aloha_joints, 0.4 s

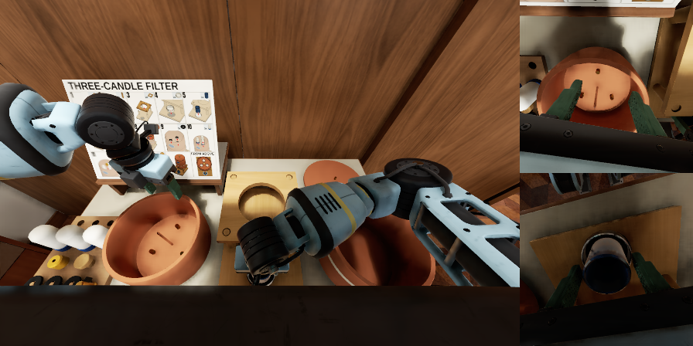R joints 95 12 -101 125 -114 89 -66, 270 -4 46, 1 0 -100, 0 100 0, 72. L joints 124 56 -102 121 94 -84 52, 422 247 180, 0 -1 -100, -22 -98 1, 67. Torso joints 431. Base. Head 0 51. Camera 177 0 556, 63 0 -78, 0 -100 0
[2.172, 0.981, -1.783, 2.120, 1.634, -1.458, 0.901, 0.61, 1.662, 0.216, -1.760, 2.174, -1.988, 1.552, -1.146, 0.65, 0.431, 0.000, 0.000, 0.000, 0.002, 0.888]

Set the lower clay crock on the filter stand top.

[2.172, 0.982, -1.783, 2.121, 1.635, -1.458, 0.901, 0.61, 1.685, 0.215, -1.731, 2.196, -1.951, 1.572, -1.135, 0.65, 0.431, 0.000, 0.000, 0.000, 0.002, 0.888]
